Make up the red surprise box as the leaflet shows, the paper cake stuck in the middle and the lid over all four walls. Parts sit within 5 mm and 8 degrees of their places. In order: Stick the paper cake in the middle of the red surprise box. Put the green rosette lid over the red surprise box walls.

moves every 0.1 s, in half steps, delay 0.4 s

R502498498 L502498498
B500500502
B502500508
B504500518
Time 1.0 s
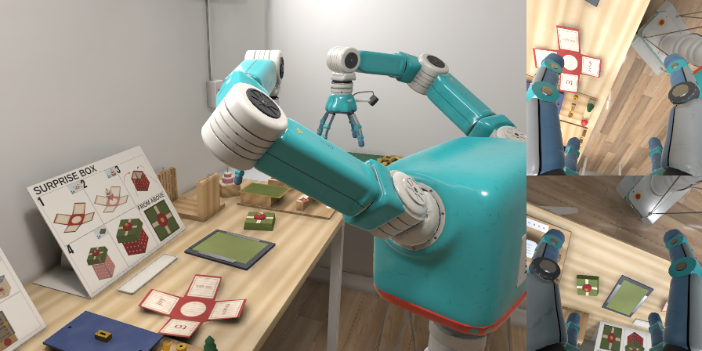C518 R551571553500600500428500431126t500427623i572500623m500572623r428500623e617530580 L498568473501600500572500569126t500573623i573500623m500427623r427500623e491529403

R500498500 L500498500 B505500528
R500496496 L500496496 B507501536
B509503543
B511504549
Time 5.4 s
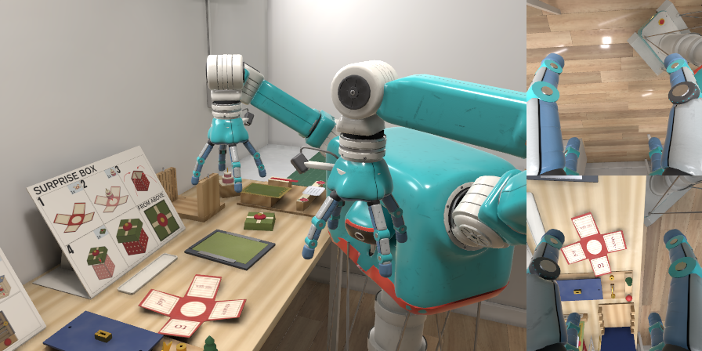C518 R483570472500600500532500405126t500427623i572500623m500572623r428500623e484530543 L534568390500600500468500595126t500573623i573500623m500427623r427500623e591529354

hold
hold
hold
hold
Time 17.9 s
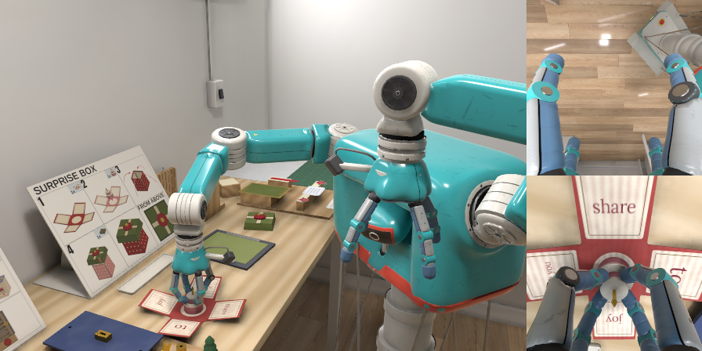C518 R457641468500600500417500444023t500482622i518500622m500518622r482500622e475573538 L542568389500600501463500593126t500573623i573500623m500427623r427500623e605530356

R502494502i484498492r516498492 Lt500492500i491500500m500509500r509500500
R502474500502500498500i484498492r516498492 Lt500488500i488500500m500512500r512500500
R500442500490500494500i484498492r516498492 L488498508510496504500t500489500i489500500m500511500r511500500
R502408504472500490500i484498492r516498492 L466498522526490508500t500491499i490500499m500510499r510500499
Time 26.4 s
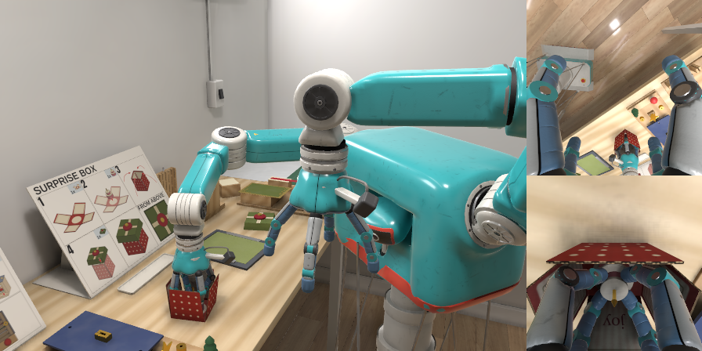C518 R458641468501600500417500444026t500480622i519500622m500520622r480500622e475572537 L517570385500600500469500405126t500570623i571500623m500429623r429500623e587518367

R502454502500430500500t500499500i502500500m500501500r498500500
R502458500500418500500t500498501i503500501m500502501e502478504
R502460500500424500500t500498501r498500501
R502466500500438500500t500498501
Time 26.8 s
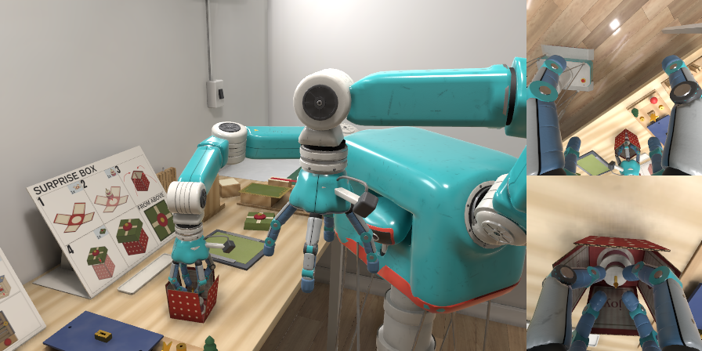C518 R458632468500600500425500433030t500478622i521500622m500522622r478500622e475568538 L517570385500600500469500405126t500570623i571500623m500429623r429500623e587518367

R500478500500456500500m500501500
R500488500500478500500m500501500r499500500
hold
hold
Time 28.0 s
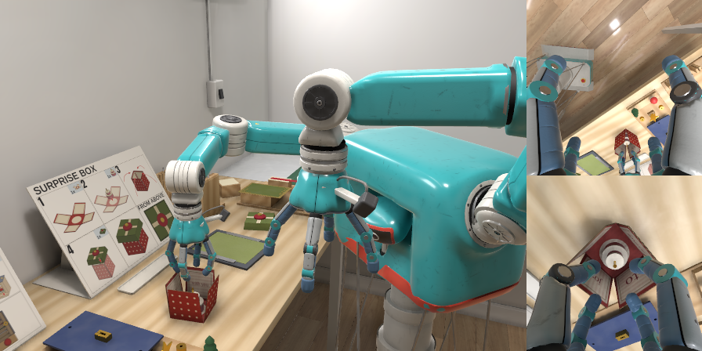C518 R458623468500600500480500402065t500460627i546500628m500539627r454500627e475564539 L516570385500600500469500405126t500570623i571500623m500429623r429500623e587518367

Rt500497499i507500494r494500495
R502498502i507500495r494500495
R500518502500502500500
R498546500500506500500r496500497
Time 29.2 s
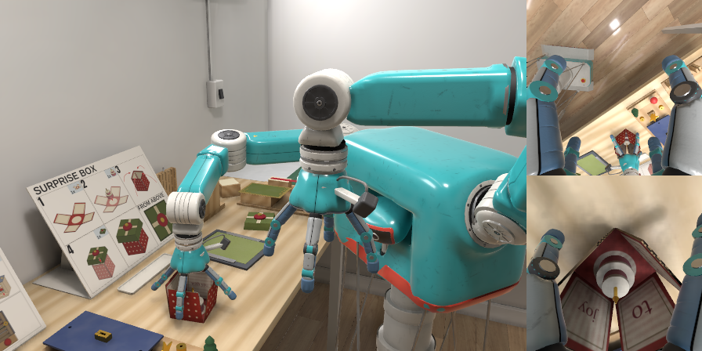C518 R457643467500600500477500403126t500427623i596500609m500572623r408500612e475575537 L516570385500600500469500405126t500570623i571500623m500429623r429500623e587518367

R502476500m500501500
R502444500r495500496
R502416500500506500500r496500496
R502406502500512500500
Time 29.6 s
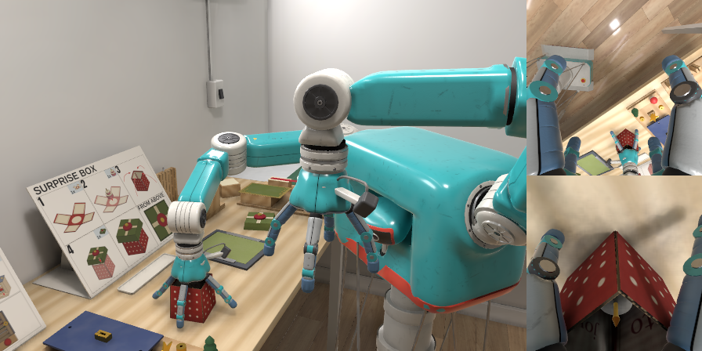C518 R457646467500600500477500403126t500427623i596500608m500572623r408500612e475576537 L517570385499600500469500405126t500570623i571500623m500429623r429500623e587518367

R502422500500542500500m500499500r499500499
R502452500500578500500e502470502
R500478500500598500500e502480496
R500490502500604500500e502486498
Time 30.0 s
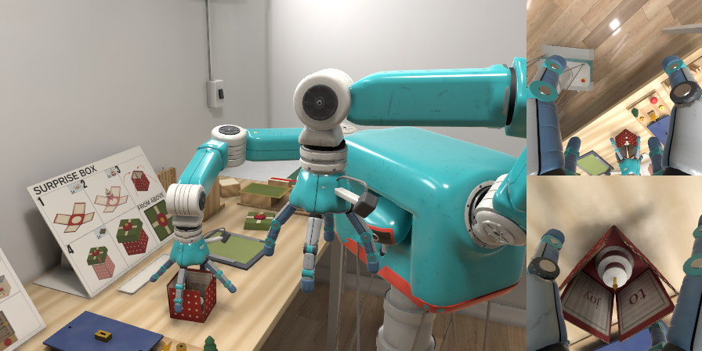C518 R457631467500600500473500404126t500427623i596500608m500573623r404500609e475568538 L517570385500600500469500405126t500570623i571500623m500429623r429500623e587518367

R502498500500604500500e502490498
R502502500500604500500
R502510500500600500500
R502526502500592500500
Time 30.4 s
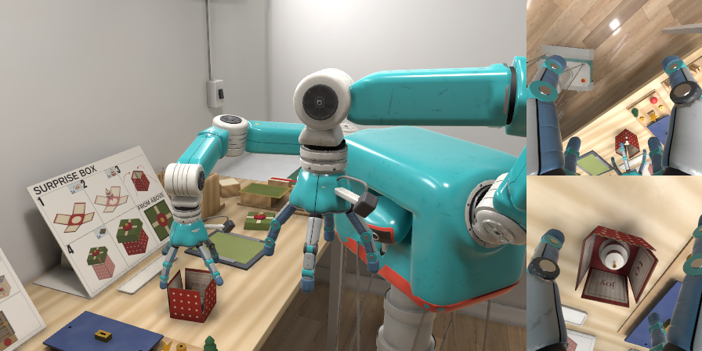C518 R457624467500600500419500441126t500427623i596500608m500572623r404500608e475563538 L516570385499600500469500405126t500570623i571500623m500429623r429500623e587518367

R502550502500562500500
R502570500500526500500
R502574500e498538490
R500562500e500530492
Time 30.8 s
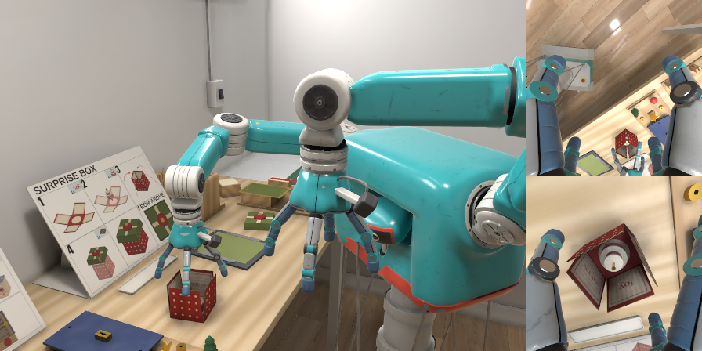C518 R457628467500600500401500512126t500427623i596500608m500572623r404500608e475564537 L517570385499600500469500405126t500570623i571500623m500429623r429500623e587518367

R500540500
R502522502
R502510502
hold
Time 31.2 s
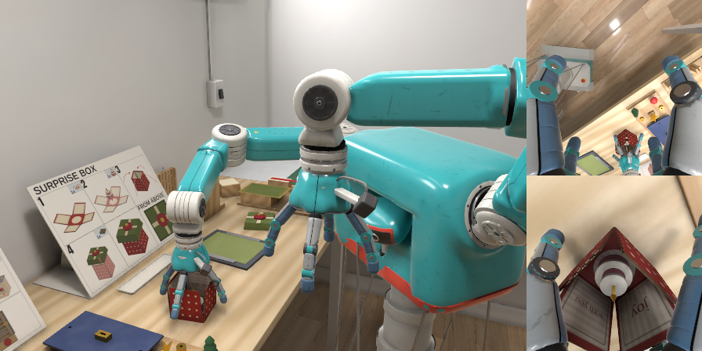C518 R457643467500600500403500523126t500427623i596500608m500572623r404500608e475571536 L516570385500600500469500405126t500570623i571500623m500429623r429500623e587518367

hold
R502478502
R502456502m500501500
R500430500
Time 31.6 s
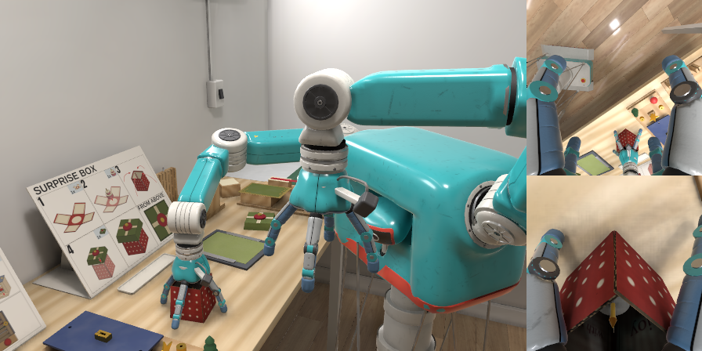C518 R457646467500600500403500523126t500427623i596500608m500572623r404500608e475573536 L517570385499600500469500405126t500570623i571500623m500429623r429500623e587518367

R502416500
R502412500m500499500
R504420506m500499500e506452512
R516444540
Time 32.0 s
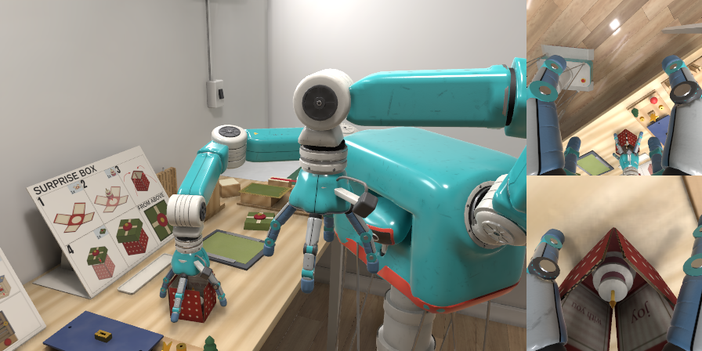C518 R457638467500600500403500523126t500427623i596500608m500573623r404500608e475569537 L516570385500600500469500405126t500570623i571500623m500429623r429500623e587518367

R527464578
R535476606498498500500
R539482618498496500500
R541488618500496500500
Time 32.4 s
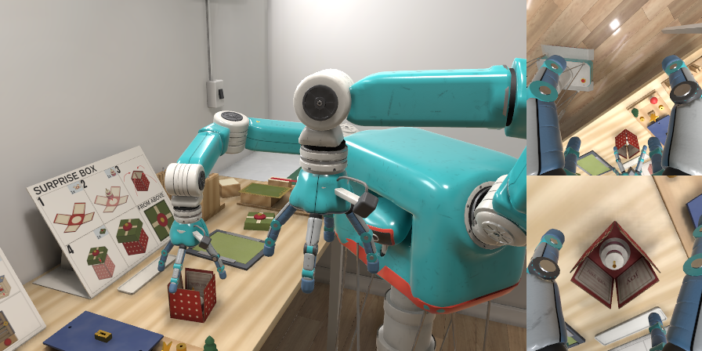C518 R458622471500600500403500523126t500427623i596500608m500572623r404500608e475559542 L517570384500600500469500405126t500570623i571500623m500429623r429500623e587519367

R541490620502496498500
R539494622502496498500e545482616
R541494622500496500500
R541496622500496500500
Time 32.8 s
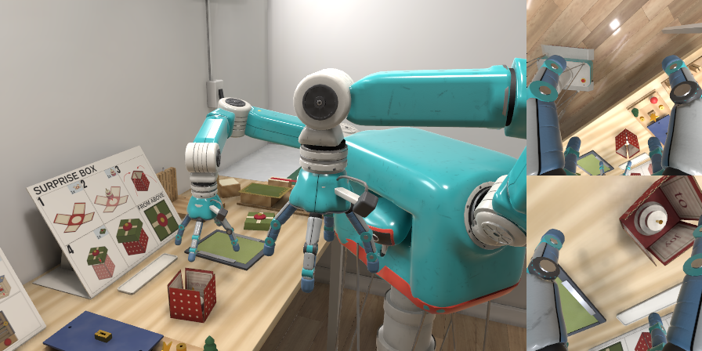C518 R466618495499600499402499521126t500427623i596500608m500572623r404500608e478555567 L517570385500600500469500405126t500570623i571500623m500429623r429500623e587519367

R541498620502496498500
R539500620502496498500
R541502620502496498500
R541504620500496500500
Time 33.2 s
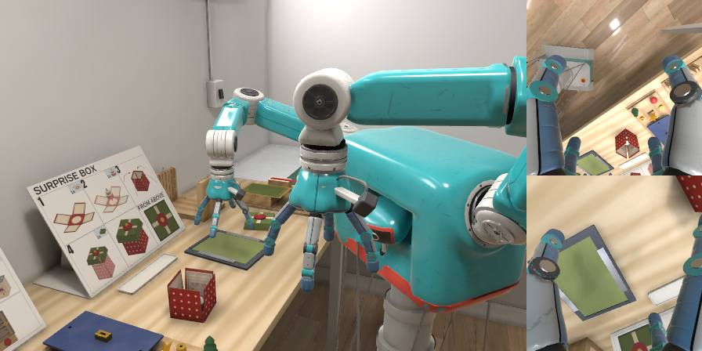C518 R474618522499600499402499518126t500427623i596500608m500572623r404500608e489552593 L517570385500600500469500405126t500570623i571500623m500429623r429500623e587518367

R541506622500496500500
R539508622502496500500
R539512618502496500500
R537518610500496500500e618494525
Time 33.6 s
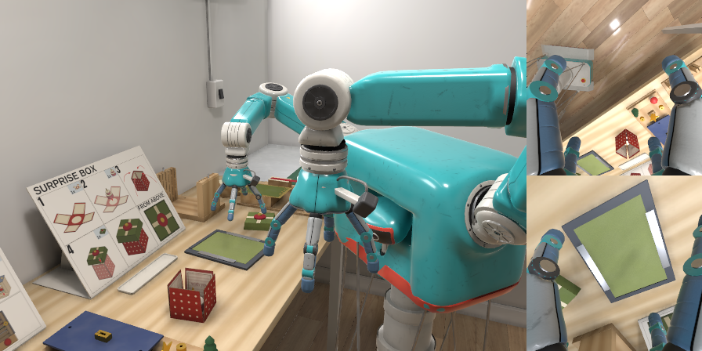C518 R481619548500600499401500515126t500427623i596500608m500572623r404500608e511551614 L517570385500600500469500405126t500570623i571500623m500429623r429500623e587518367

R533522598500496500500e600498515
R523526572
R514528546502498500500
R506518520
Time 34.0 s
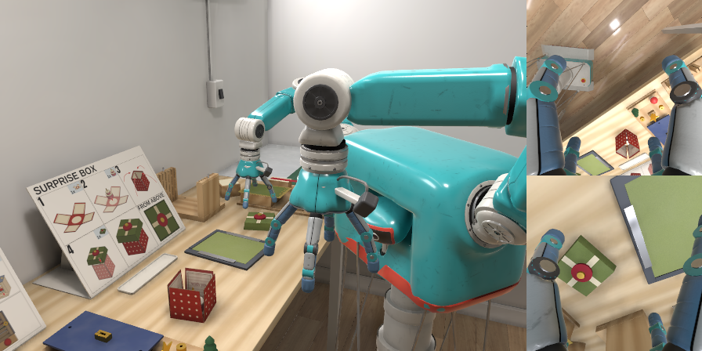C518 R489622574500600499401500512126t500427623i596500608m500572623r404500608e539549624 L517570385500600500469500405126t500570623i571500623m500429623r429500623e587518367

hold
R502498500
hold
hold
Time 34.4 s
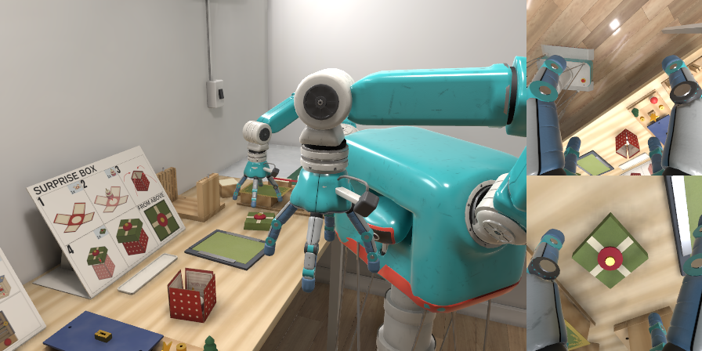C518 R492628585499600500401500510126t500427623i596500608m500572623r404500608e549549625 L517570385500600500469500405126t500570623i571500623m500429623r429500623e587518367

Ri497500503r503500503
Ri489500508r511500508
Ri482500512r519500512
Ri480500512r521500512
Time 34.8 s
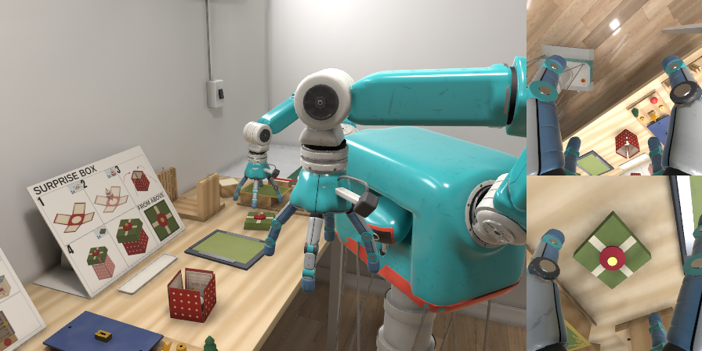C518 R492628585499600500401499510126t500427623i596500608m500572623r404500608e549549625 L517570385499600500469500405126t500570623i571500623m500429623r429500623e587518367

Ri485500508
hold
hold
hold
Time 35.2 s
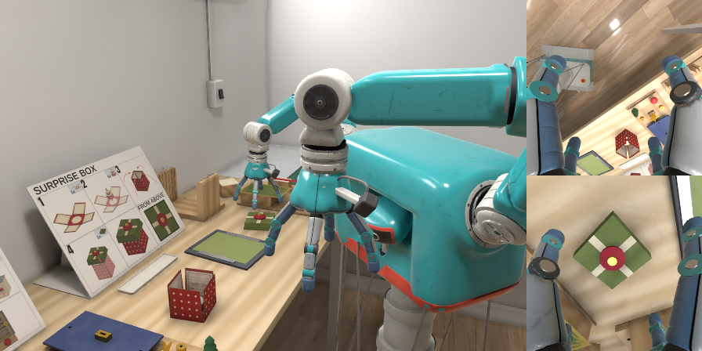C518 R492628585499600500401500510126t500427623i581500619m500572623r419500619e549549625 L517570385499600500469500405126t500570623i571500623m500429623r429500623e587518367

R504508498500500498500t500504500i495500500m500496500r506500501
R508522494t500510500i489500500m500490500
R508538496500502500500t500506500i493500500m500495500r505500500
R506550498t500503500i496500500m500496500r504500500
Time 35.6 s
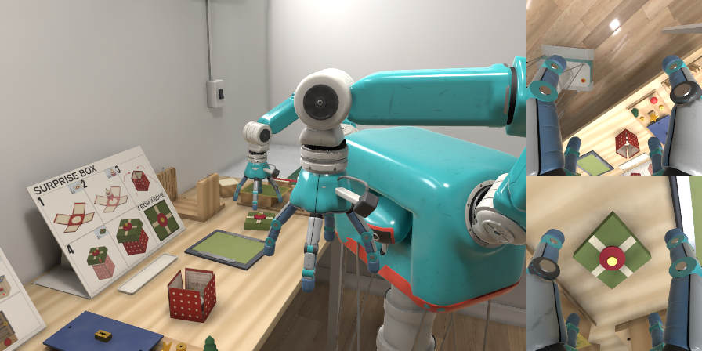C518 R492628585499600500401499510126t500427623i573500623m500572623r427500623e549549625 L517570385499600500469500405126t500570623i571500623m500429623r429500623e587518367

R504554498500502500500t500501500i498500500m500497500r504500500
R502552500t500502500r504500500
R502540500t500503500
R502524500t500507502i488500502m500488502r512500502
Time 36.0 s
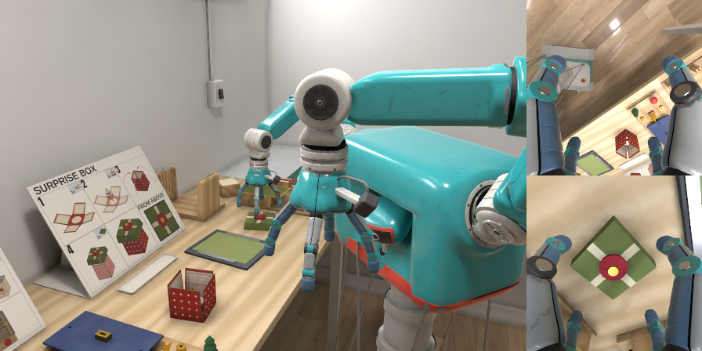C518 R494636584500600500401500511117t500435623i564500623m500565623r434500623e544549625 L517570385499600500469500405126t500570623i571500623m500429623r429500623e587518367

R502512500t500501500i499500500m500500499r501500500
Rt500506501i489500501m500489501r511500501
Rt500498499i505500499m500505499r495500499
Ri505500499
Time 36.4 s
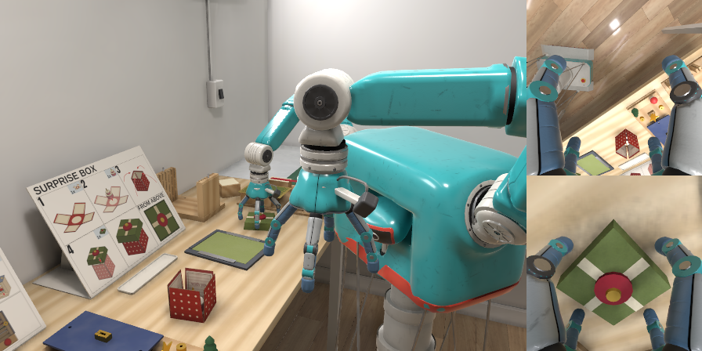C518 R494645584500600500401501511109t500438624i561500624m500561624r439500624e538549624 L517570385499600500469500405126t500570623i571500623m500429623r429500623e587518367

Rt500501499i500500499m500499499r500500499
Rt500511499i491500499m500491499r509500499
Rt500513499
Rt500511500i489500500m500489500r510500500
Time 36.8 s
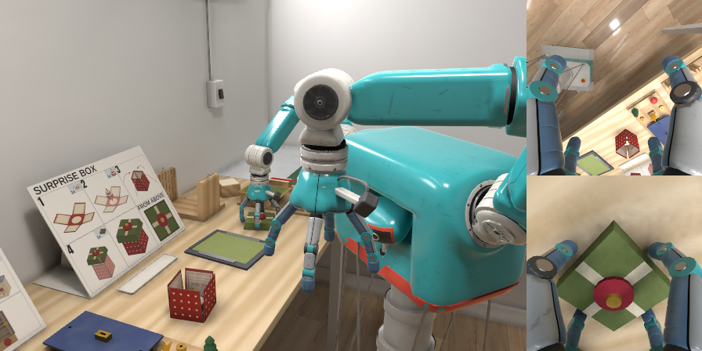C518 R494646584500600500401500512105t500440624i559500624m500559624r441500624e538550624 L517570385499600500469500405126t500570623i571500623m500429623r429500623e587518367

Rt500506500i489500500m500490500r511500500
Rt500495500i497500500m500496500r503500500
Rt500499501i493500500m500491500r508500500
Rt500504500i487500499m500485499r514500499
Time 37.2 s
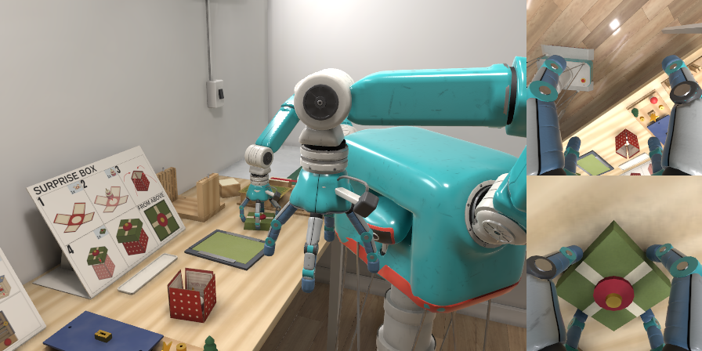C518 R494646584500600500401500511088t500450623i550500623m500551623r449500623e538550624 L517570385499600500469500405126t500570623i571500623m500429623r429500623e587518367

R500494500i486500499m500485499r515500499
R498472494
R496448484
R490434458
R485430432
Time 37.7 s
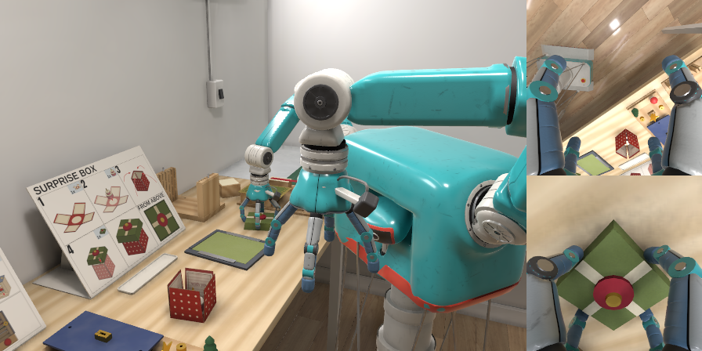C518 R494645584500600500401500512086t500449624i549500623m500549623r450500623e538550624 L517570385499600500469500405126t500570623i571500623m500429623r429500623e587518367

R479438412500500500500
R475448404500502502500
R475458398498502504500
R475466398496504506500
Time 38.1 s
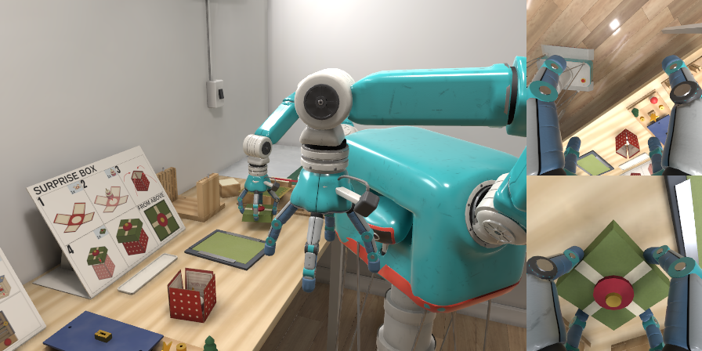C518 R492632575500600500401500511086t500449623i549500623m500549623r451500623e538549624 L517570385499600500469500405126t500570623i571500623m500429623r429500623e587518367

R473472396496504506500
R473478394496504506500e399500439
R473482394496504506500e405496429
R471482394496506506500e411496421
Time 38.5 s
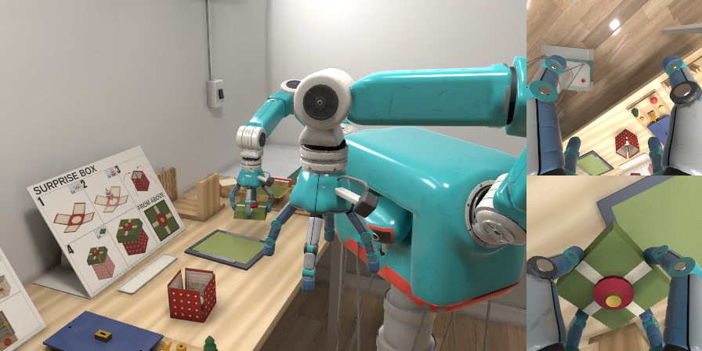C518 R487623553497600499401497513086t500449623i549500623m500549623r451500623e518551618 L517570385499600500469500405126t500570623i571500623m500429623r429500623e587518367

R471486394494506506500e419502415
R471490392494504506500e427502409
R471494394496504506500e437500409
R469494394496504506500
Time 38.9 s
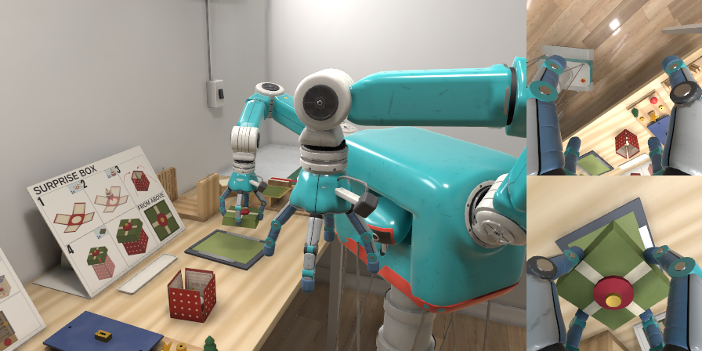C518 R481619530493600497402494517086t500449623i549500623m500549623r451500623e497551602 L517570385499600500469500405126t500570623i571500623m500429623r429500623e587518367

R467496394496504506500
R467500396494504506500
R467504396
R465508398496502504500i487501499
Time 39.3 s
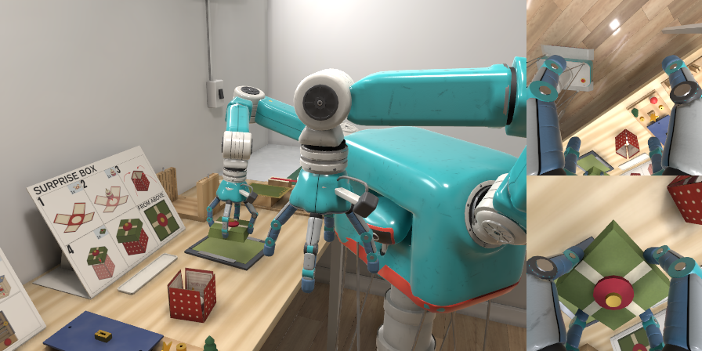C518 R475618506489599494403491521086t500449623i549500623m500549623r451500623e483552581 L517570385499600500469500405126t500570623i571500623m500429623r429500623e587518367

R463512406498502504500i487501499
R463516418i487501499r513501499
R471516444i487501499r513501499
R480514470i487501499r513501499
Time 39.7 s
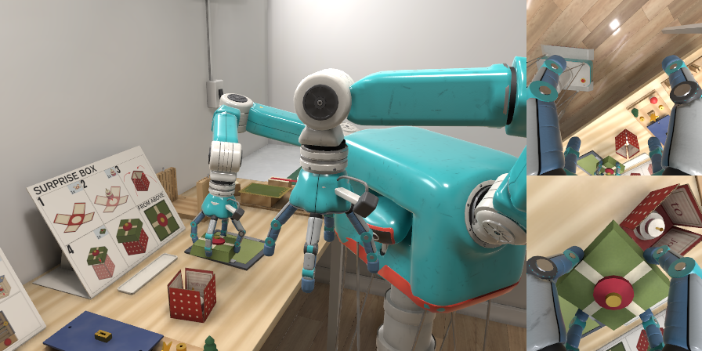C518 R467620483486599491403489523086t500449623i549500623m500549623r451500623e476555560 L517570385499600500469500405126t500570623i571500623m500429623r429500623e587518367

R490508490i487501499r513501499
Ri487501499r513501499
Ri487501499r513501499
Ri487501499r513501499
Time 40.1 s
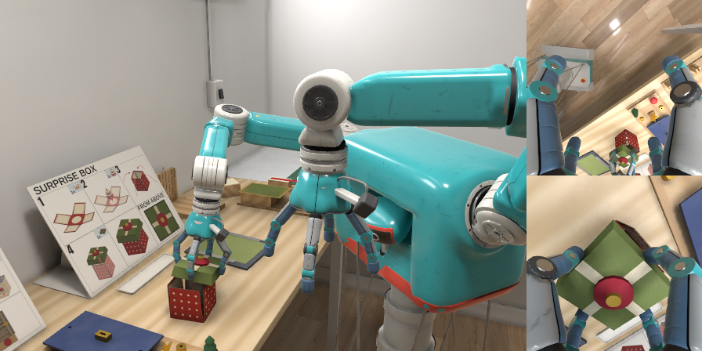C518 R461623469486599491404488524086t500449623i549500623m500549623r451500623e475559546 L516570385500600500469500405126t500570623i571500623m500429623r429500623e587518367

R502496500i487501499r513501499
R498498498i487501499r513501499e502492498
R494498496i487501499r513501499e500498494
R492500494i487501499r513501499e500502494
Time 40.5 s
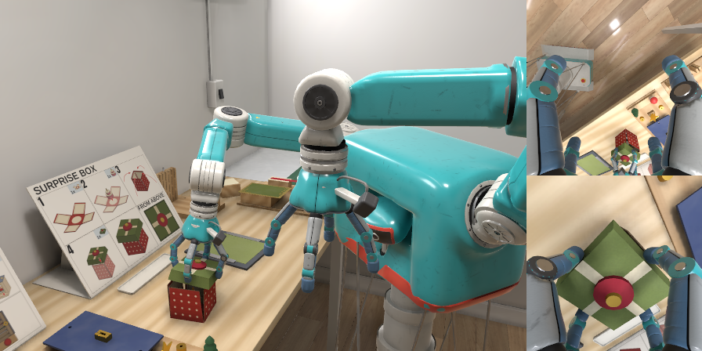C518 R460624469485599491404488524086t500449623i549500623m500549623r451500623e475560546 L517570385500600500469500405126t500570623i571500623m500429623r429500623e587518367

R492500494i487501499r513501499
R492502496i487501499r513501499
R490498496i487501499r513501499
R494502496500500498500i487501499r513501499
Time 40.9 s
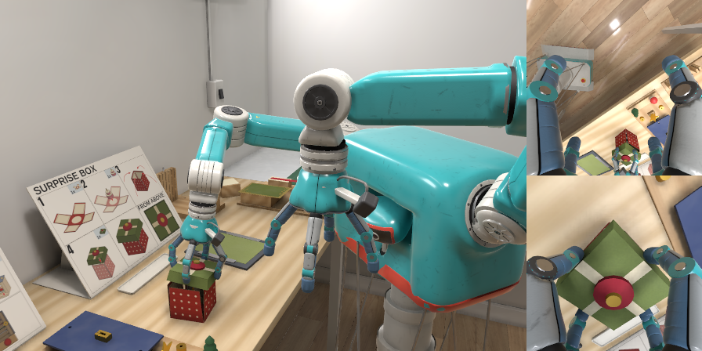C518 R459624468485598491404488524086t500449623i549500623m500549623r451500623e475559545 L516570385499600500469500405126t500570623i571500623m500429623r429500623e587517367

R496504496502498494500i487501499r513501499
R494506496506500490500i487501499r513501499
R494506496508500488500i487501499r513501499
R496508498508500486500i487501499r513501499
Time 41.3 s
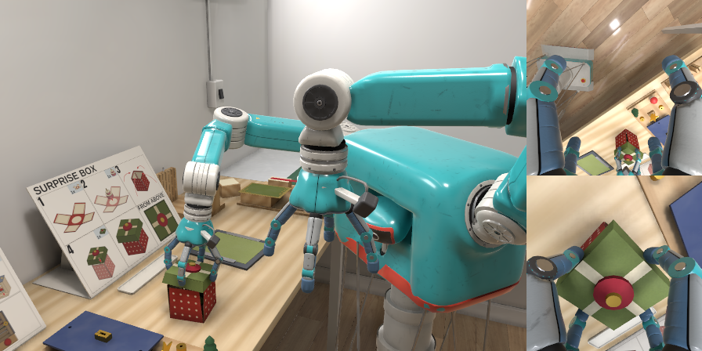C518 R457625467486599491404489524086t500449623i549500623m500549623r451500623e475560543 L517570385499600500469500405126t500570623i571500623m500429623r429500623e587518367

R498508500508500486500i487501499r513501499
R502508500506500488500i487501499r513501499
R502508500i487501499r513501499
R504508502i487501499r513501499
